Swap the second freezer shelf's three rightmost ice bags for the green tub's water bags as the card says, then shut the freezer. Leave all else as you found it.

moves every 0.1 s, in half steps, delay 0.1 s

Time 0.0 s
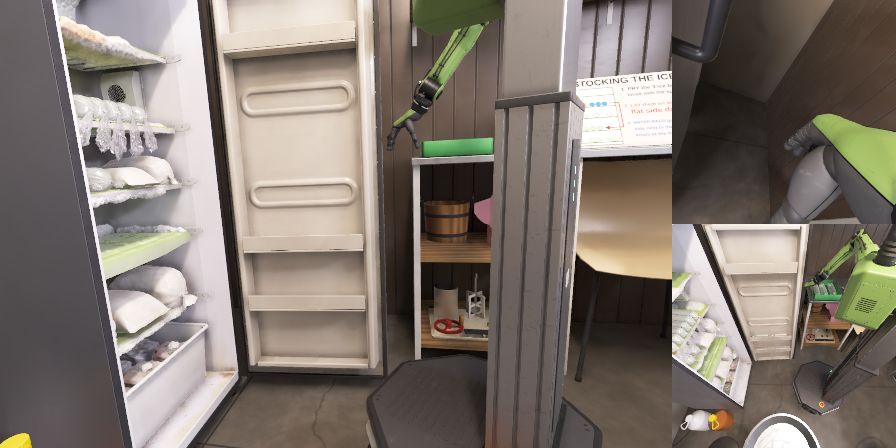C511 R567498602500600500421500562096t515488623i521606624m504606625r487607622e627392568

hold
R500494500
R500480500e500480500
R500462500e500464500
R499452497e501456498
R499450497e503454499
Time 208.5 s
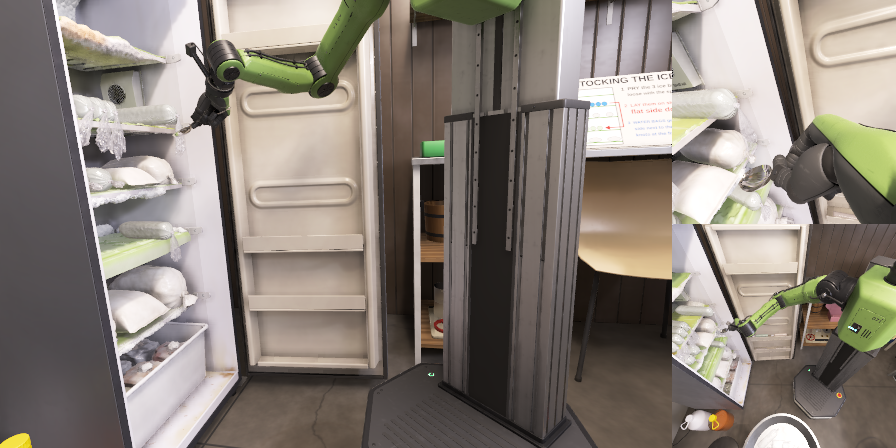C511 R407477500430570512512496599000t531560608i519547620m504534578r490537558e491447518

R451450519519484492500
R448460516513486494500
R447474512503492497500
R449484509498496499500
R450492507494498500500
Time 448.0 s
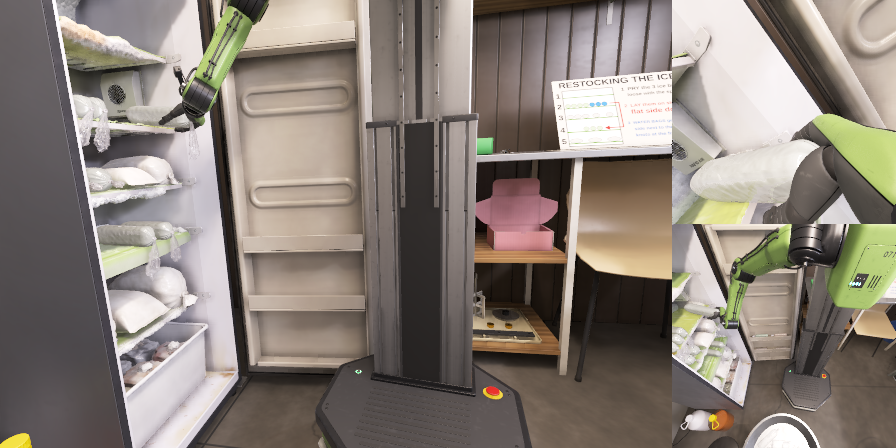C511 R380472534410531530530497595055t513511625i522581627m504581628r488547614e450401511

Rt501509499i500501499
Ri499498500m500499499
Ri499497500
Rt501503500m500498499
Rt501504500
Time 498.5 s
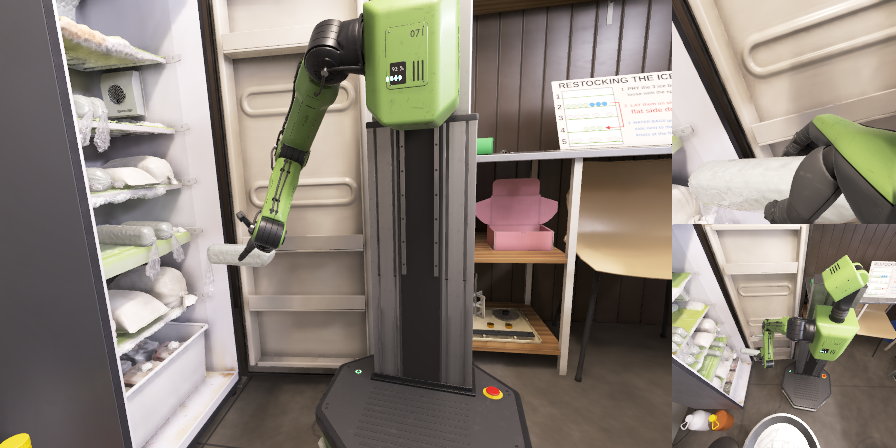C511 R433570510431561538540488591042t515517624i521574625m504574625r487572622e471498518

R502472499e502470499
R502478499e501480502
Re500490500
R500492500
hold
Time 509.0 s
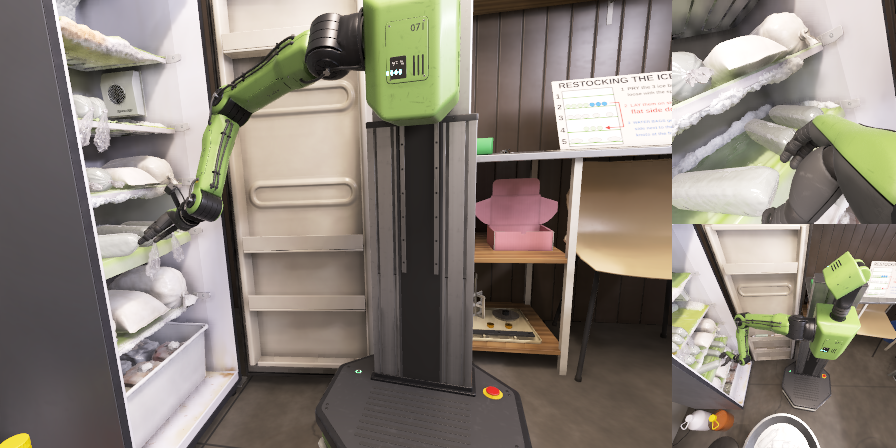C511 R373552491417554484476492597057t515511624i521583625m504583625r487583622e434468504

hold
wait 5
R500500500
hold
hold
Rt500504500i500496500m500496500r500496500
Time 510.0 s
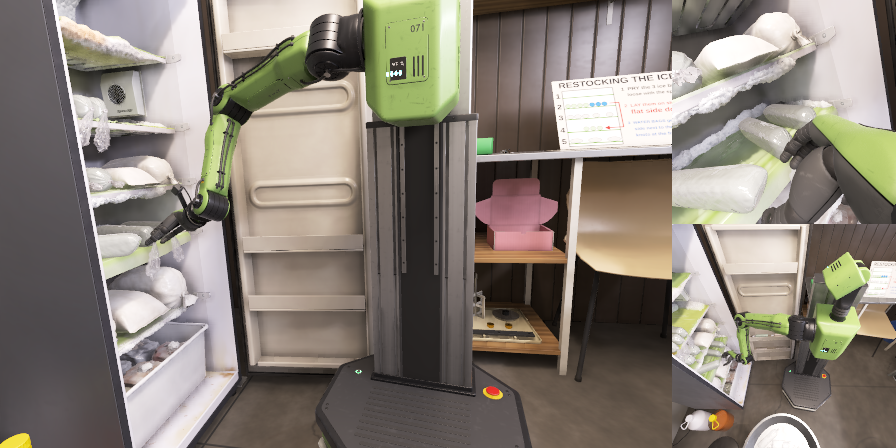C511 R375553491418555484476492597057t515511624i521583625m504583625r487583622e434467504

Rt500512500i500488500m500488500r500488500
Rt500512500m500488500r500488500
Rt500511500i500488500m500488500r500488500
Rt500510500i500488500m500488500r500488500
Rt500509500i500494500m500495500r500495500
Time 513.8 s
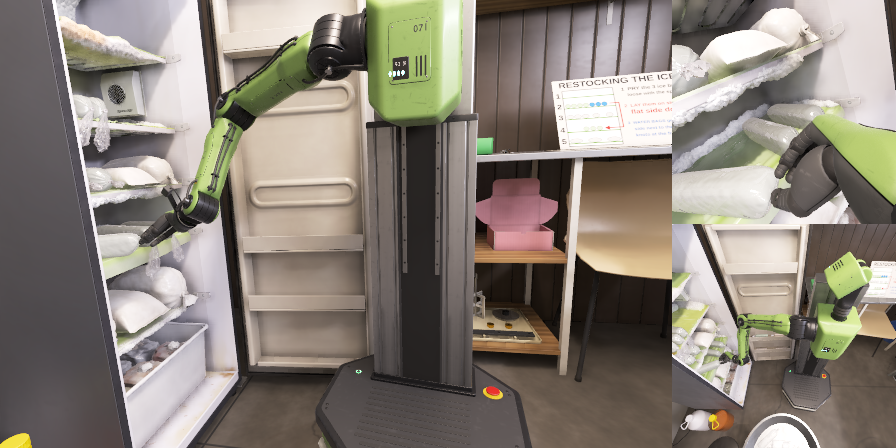C511 R369553490417554485477492597022t515528625i521565626m504566626r487566622e435471504

R536498510499498498500t501480499i502534498m500515500
R560488512500500500500t499491499i499507498m500510500
R576482503502504501500i498493500
R583482491501508502500i498488501
R583492484488514503500i499492501
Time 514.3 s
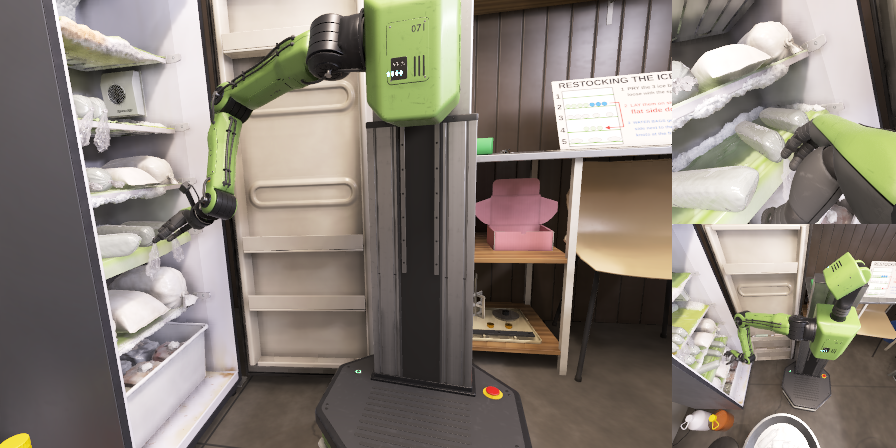C511 R386550491416553487480492598056t515511624i521584626m504582626r487581622e434466505

R579500484472520504500t500501500i500496500
R570514484452526508500
R564526484438532510500
R560532483434538511500
R561534482436540510500
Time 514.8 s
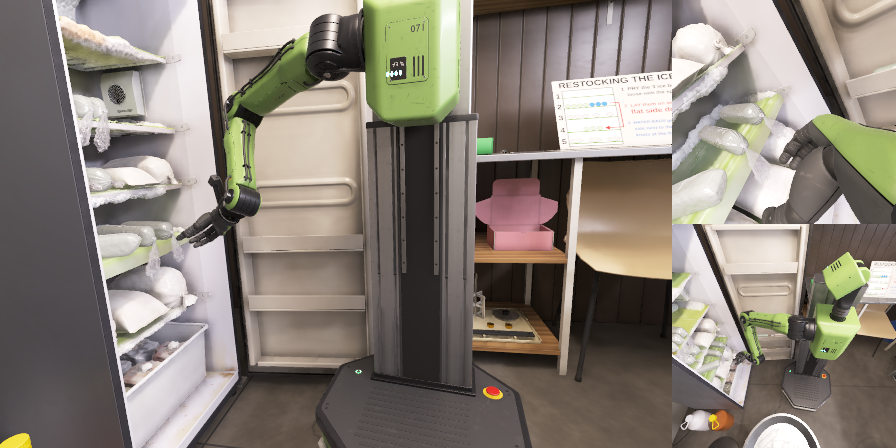C511 R403555487409541489506538592054t515512624i521581626m504582626r487581622e442473512

R563534482436542510500
R561532482438544510500
R561532482440546509500
R563532482440548507500
R565532481442550507500
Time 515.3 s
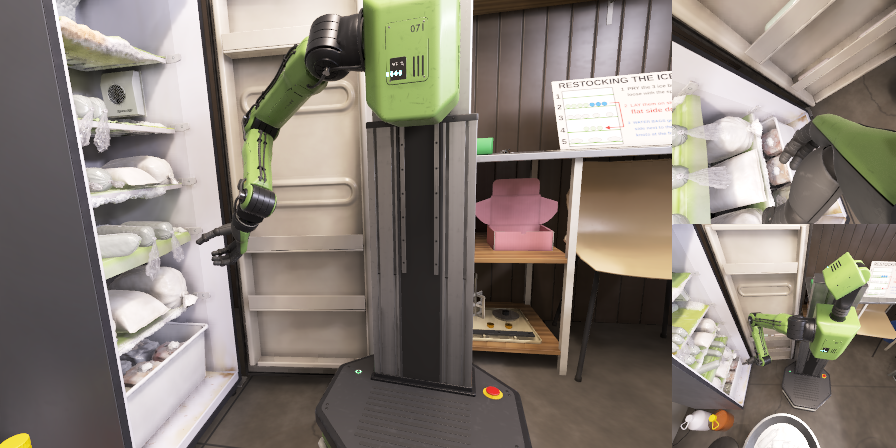C511 R419563483406532508531580551054t515512624i521581626m504582626r487581622e452482517

R565530479446552507500
R565530479448556507500
R565530479450558506500
R565530481451558504500
R565530479453560503500
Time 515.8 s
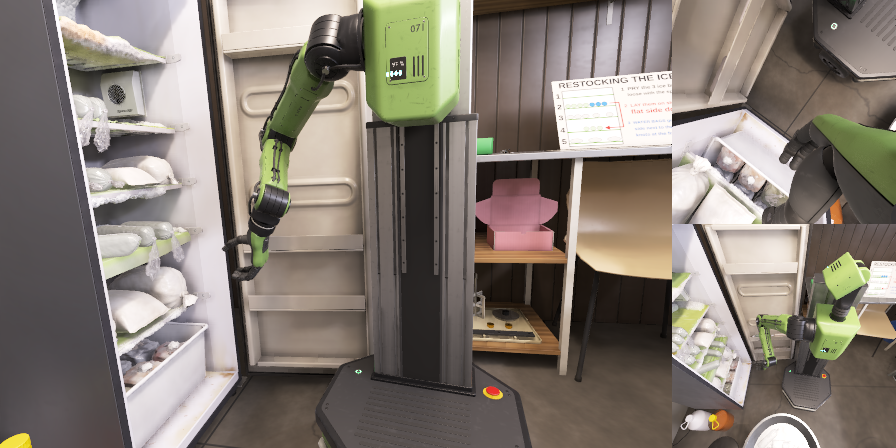C511 R436571479416538539537592491054t515512624i521581626m504582626r487581622e464491520

R565528479456562505500
R565528479459566504500
R567526480461568503500
R567526479463568502500
R565526481467568501500
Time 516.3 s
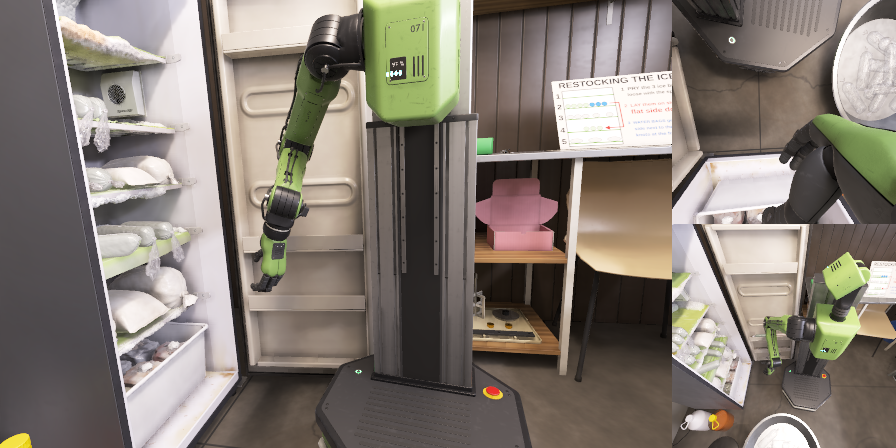C511 R452577476443553563518583447054t515512624i521581626m504582626r487581622e476498521

R565526481469570501500
R565526481471572500500
R565526481475572499500
R565526481477574498500
R564526483481574499500
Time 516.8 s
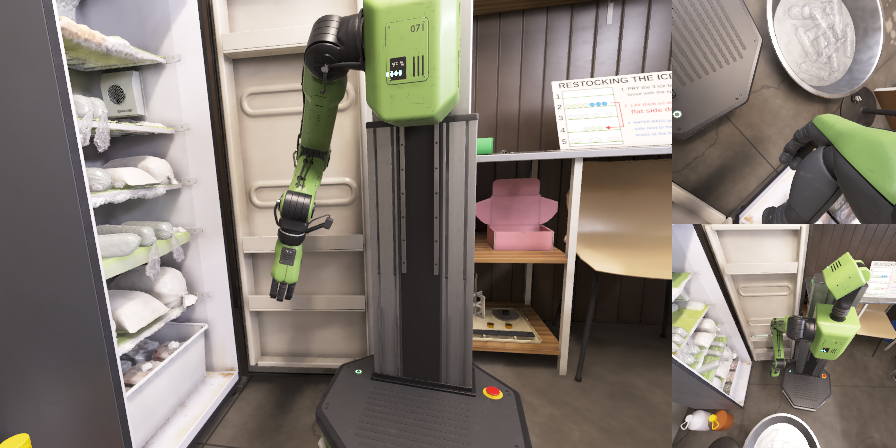C511 R471585471487570571476567430054t515512624i521581626m504582626r487581622e489504520

R564526483485574498500
R564524483487576498500
R564524483489576499500
R564524485491576498500
R565526487493578498500
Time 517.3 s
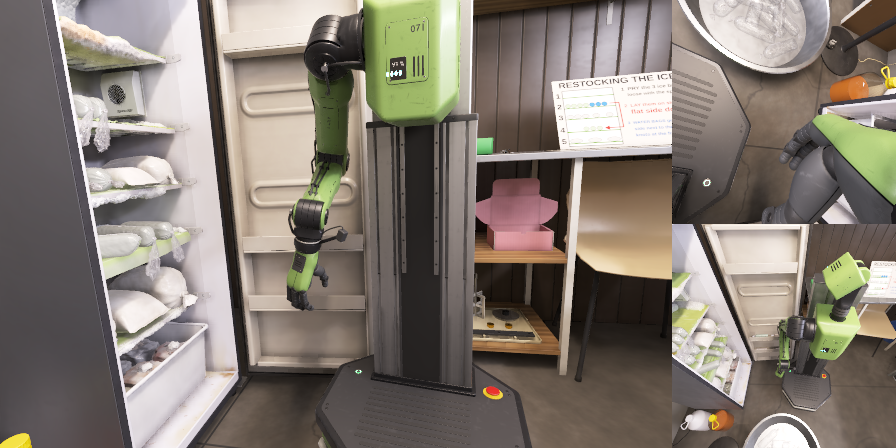C511 R489592467533577555435561454054t515512624i521581626m504582626r487581622e502508518

R565524487497578497500
R565524487501576498500
R564524485501576498500
R559522489503568497500
R538512493504542499500
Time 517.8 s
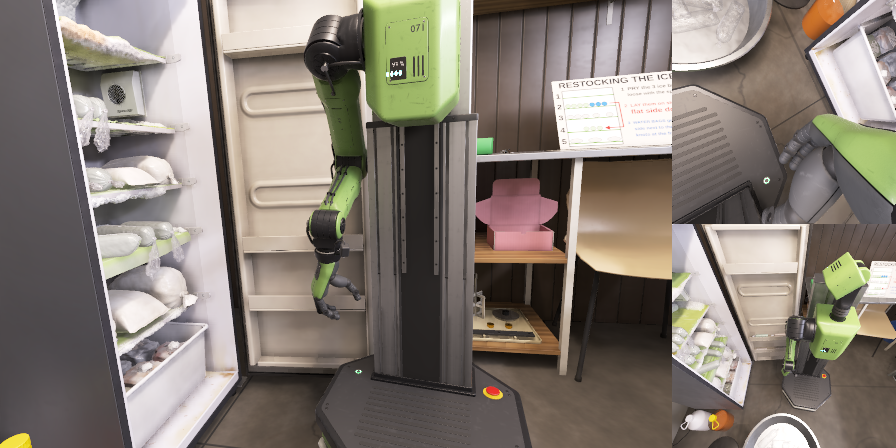C511 R507598463561576522422562504054t515512624i521581626m504582626r487581622e517510514

hold
hold
hold
R500498500
R500494500e500492500
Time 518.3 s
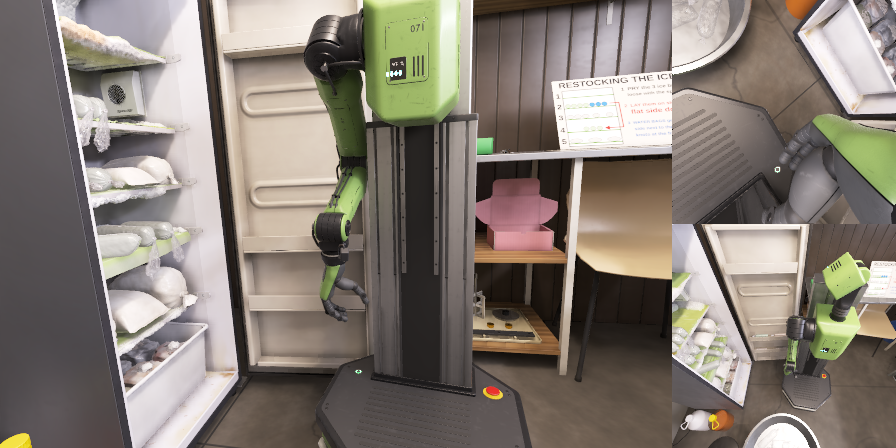C511 R508598462563575519422562510054t515512624i521581626m504582626r487581622e518510513

R500486500e500482500
R500478500e500476500
R500470500e500470500
R500464500500500500500e500462500
R500456500e500456500
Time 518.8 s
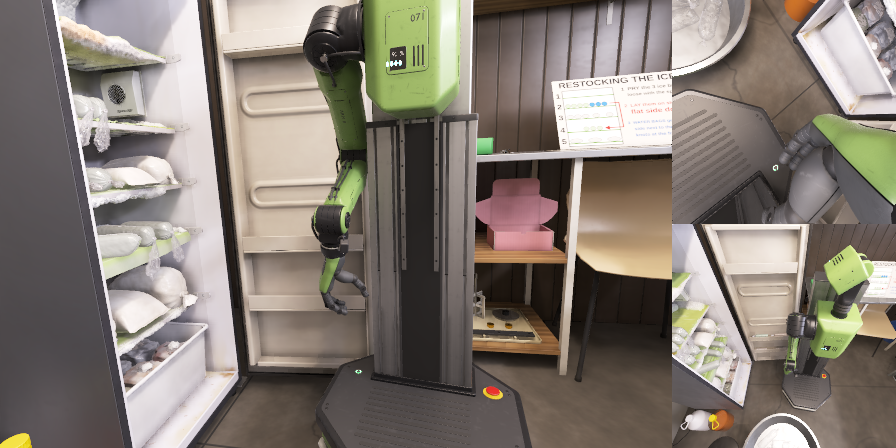C511 R508591462563575519422562510054t515512624i521581626m504582626r487581622e518503513

R500450500e501454502
R500448500e501454504
R500450500e501454502
R500452500e501454502
R500456500e500456500
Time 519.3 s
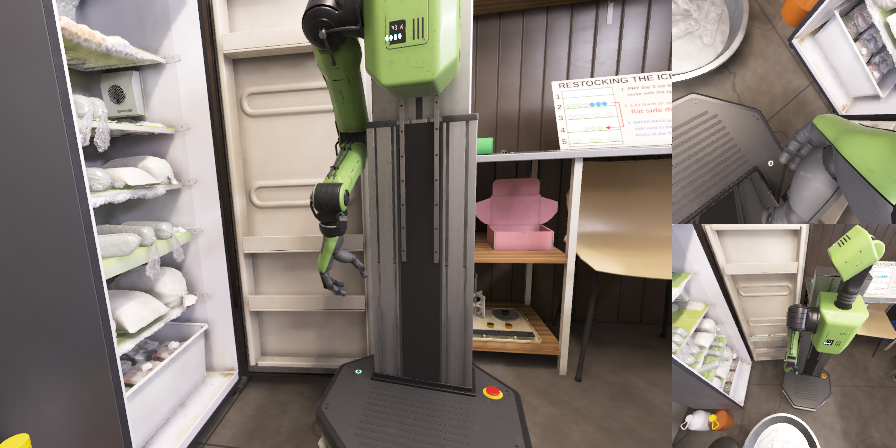C511 R508579462563576519422562510054t515512624i521581626m504582626r487581622e518491514

R500456500e500456500
R500456500e500456500
R500456500e500456500
R500458500e500456500
R500456500e500456500
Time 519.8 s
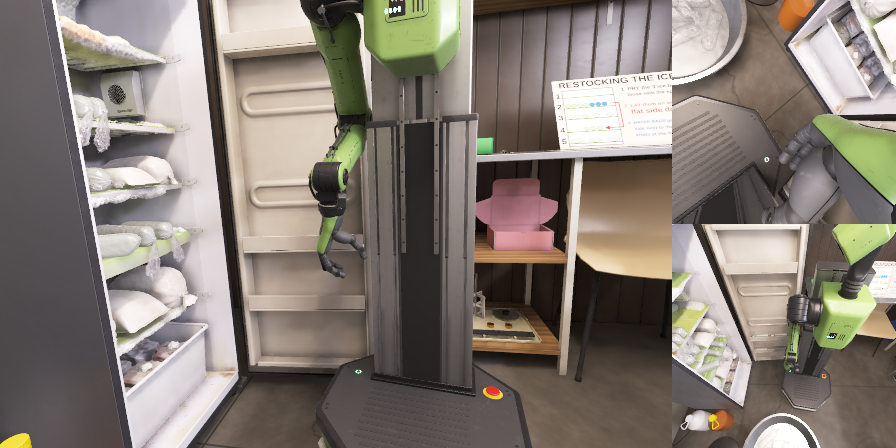C511 R508567462563575519422562510054t515512624i521581626m504582626r487581622e518480514

R502458499e500456500
R502456499e500456500
R500456500e500456500
R500454500e500456500
R500456500e500456500
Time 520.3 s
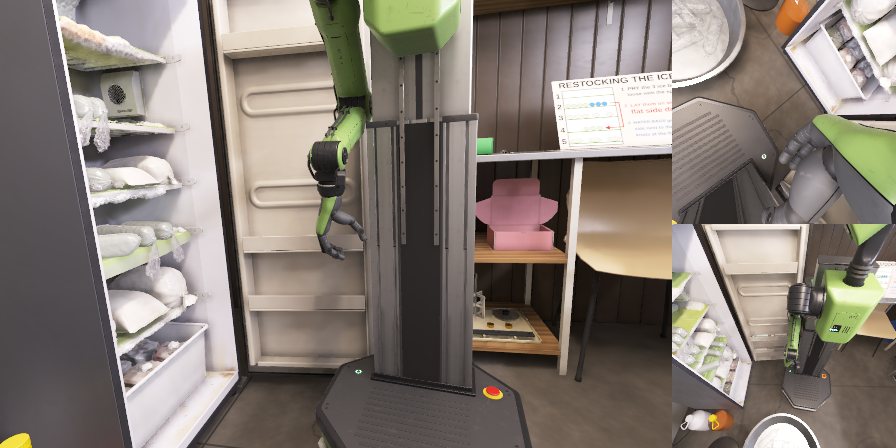C511 R508555462563575519422562510054t515512624i521581626m504582626r487581622e518468514

R500458500e500456500
R500456500e500456500
R500456500e500456500
R500456500e500456500
R500458500e500456500
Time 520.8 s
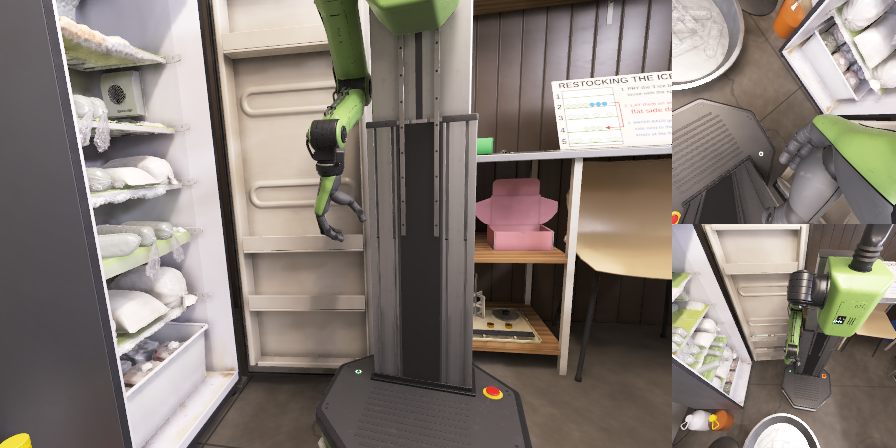C511 R508544462563575519422562510054t515512624i521581626m504582626r487581622e518457514

R500456500e500456500
R500456500e500456500
R500456500e500456500
R500456500e500456500
R500454500e500456500
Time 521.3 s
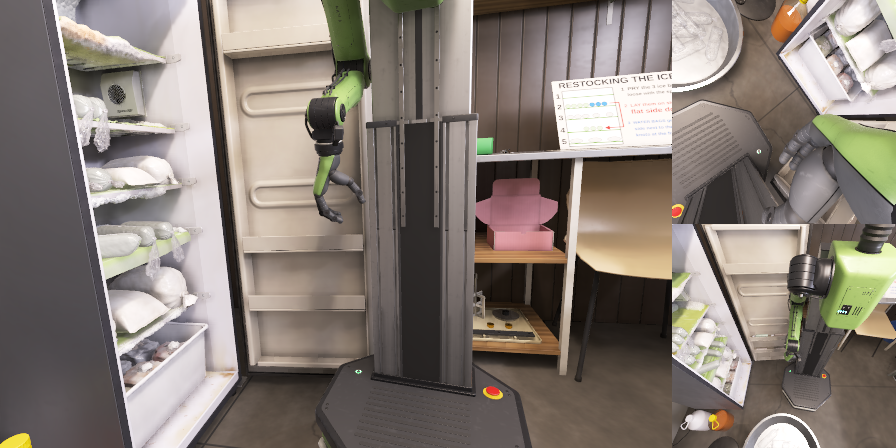C511 R508532462563575519422562510054t515512624i521581626m504582626r487581622e518446514

R500456500e500456500
R500456500e500456500
R500458500e500456500
R502456499e500456500
R502456499e500456500
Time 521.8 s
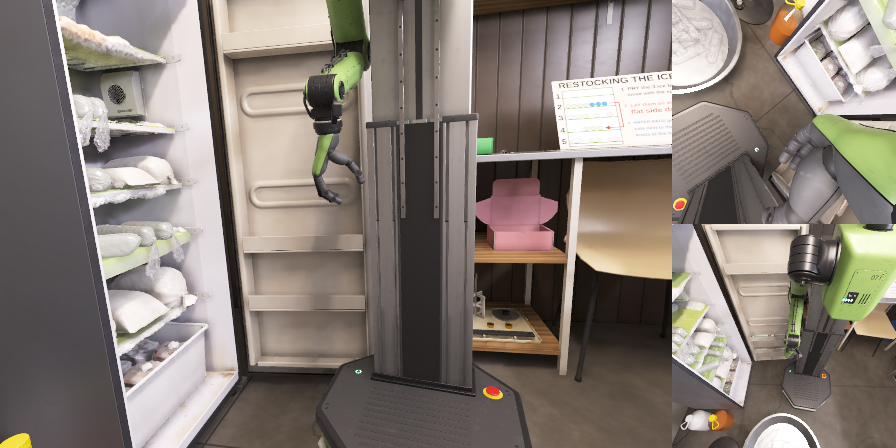C511 R508522462563575519422562510054t515512624i521581626m504582626r487581622e518434514

R500458500e500456500
R500462500e499458498
R500468500e499462496
R500476500e499472496
R499484498e499482498
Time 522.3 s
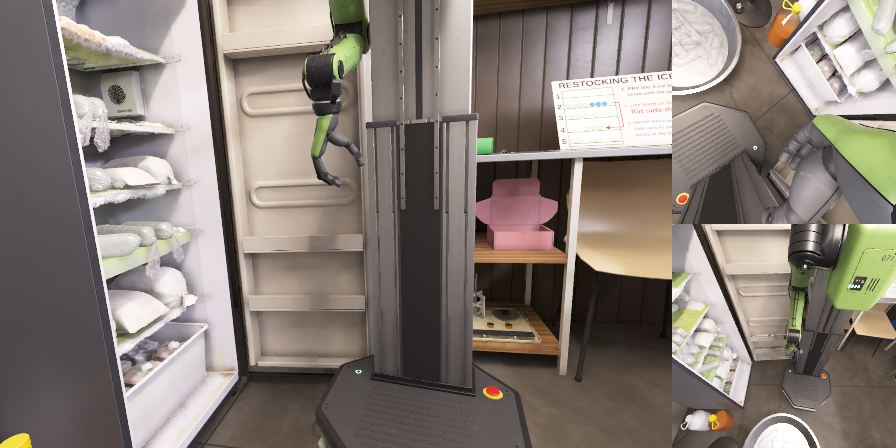C511 R508513462563575519422562510054t515512624i521581626m504582626r487581622e518424513

hold
hold
hold
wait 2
B500500498
B500500494
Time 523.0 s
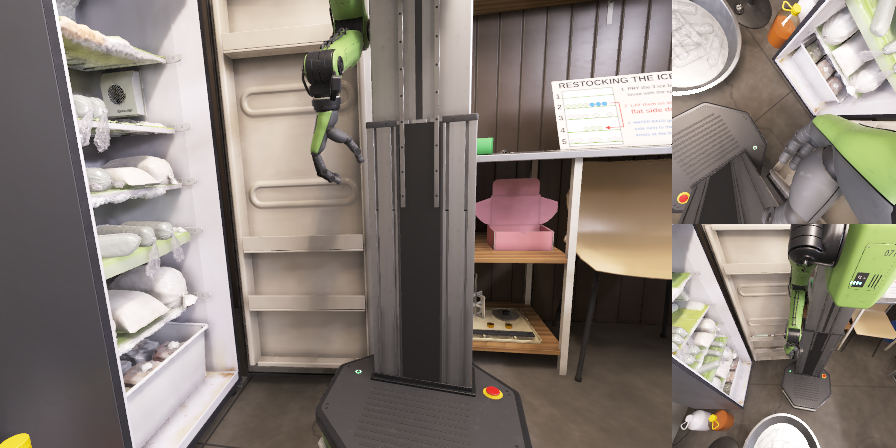C511 R508512462563575519422562510054t515512624i521581626m504582626r487581622e518423513

B500500488
B500500482
B500500476
B500500471
R501500502 B500500466
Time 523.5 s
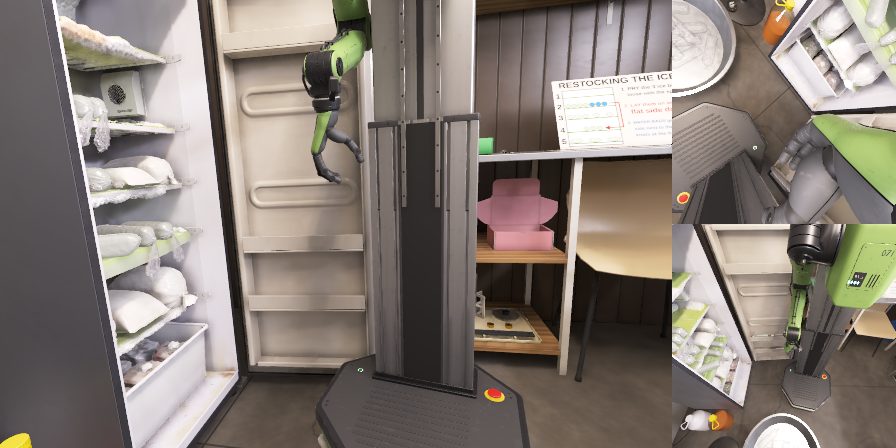C511 R509512465564575514423562516054t515512624i521581626m504582626r487581622e522423515

B500500461
B500500455
B500500451
B500500446
B500500442
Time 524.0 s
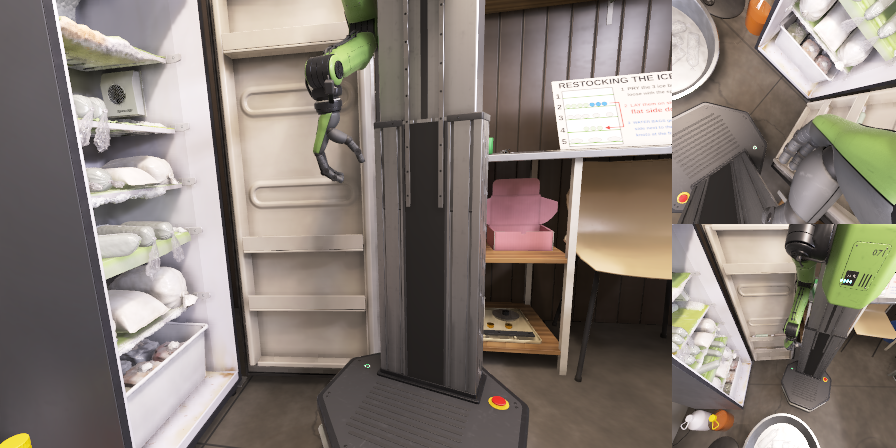C511 R510512472566575503427562529054t515512624i521581626m504582626r487581622e531423519

B500500438
B500500434
B500500430
B500500427
B500500424
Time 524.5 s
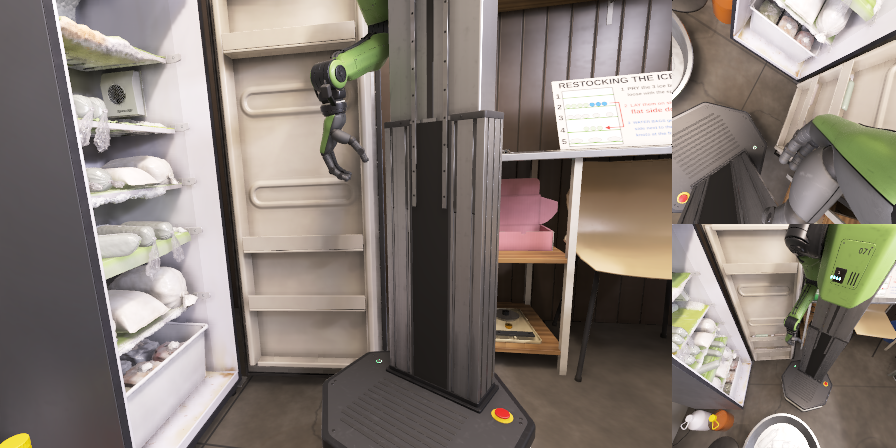C511 R515512481564575486437562546054t515512624i521581626m504582626r487581622e546423521

B500500421
B500500418
B500500416
B500500414
B500500412
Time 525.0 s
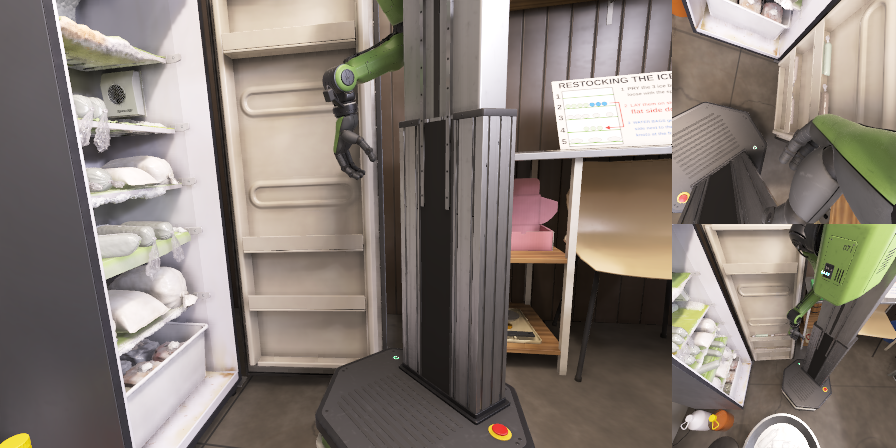C511 R522512489558575470451562561054t515512624i521581626m504582626r487581622e564423519

B500500410
B500500409
B500500409
B500500409
B500500409
